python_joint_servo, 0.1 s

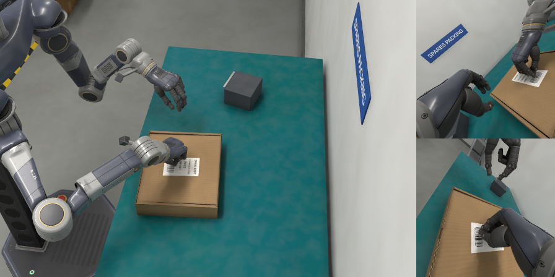R joints 41 70 -88 90 87 -51 -27, 506 -43 82, 6 10 -99, 35 93 11, 0, tips 15 47 122, 24 50 125, 4 47 123, -10 43 56, -22 42 51. L joints 42 22 -45 123 30 -74 -6, 495 124 172, 40 -18 -90, -81 40 -44, 24, tips 15 -27 124, 24 -67 126, 7 -66 125, -10 -40 66, -21 -39 60. Torso joints 520. Base. Camera 755 -1046 1295, -9 68 -73, 99 13 0
right.servo_j([0.716, 1.226, -1.533, 1.571, 1.525, -0.898, -0.471])
right.gripper.move(0.000)
right.move_thumb(0.015, 0.047, 0.122)
right.move_index(0.024, 0.050, 0.125)
right.move_middle(0.004, 0.047, 0.123)
right.move_ring(-0.010, 0.043, 0.056)
right.move_little(-0.022, 0.042, 0.051)
left.servo_j([0.730, 0.387, -0.783, 2.149, 0.525, -1.293, -0.109])
left.gripper.move(0.024)
left.move_thumb(0.015, -0.027, 0.124)
left.move_index(0.024, -0.067, 0.126)
left.move_middle(0.007, -0.066, 0.125)
left.move_ring(-0.010, -0.040, 0.066)
left.move_little(-0.021, -0.039, 0.060)
torso.move(0.520)
base.move(0.000, 0.000, 0.000)

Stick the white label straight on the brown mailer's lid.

right.servo_j([0.738, 1.204, -1.555, 1.598, 1.501, -0.886, -0.463])
right.move_thumb(0.019, 0.067, 0.112)
right.move_index(0.020, 0.037, 0.119)
right.move_middle(0.005, 0.038, 0.118)
right.move_ring(-0.011, 0.043, 0.056)
right.move_little(-0.021, 0.041, 0.052)
left.servo_j([0.730, 0.386, -0.783, 2.147, 0.524, -1.291, -0.109])
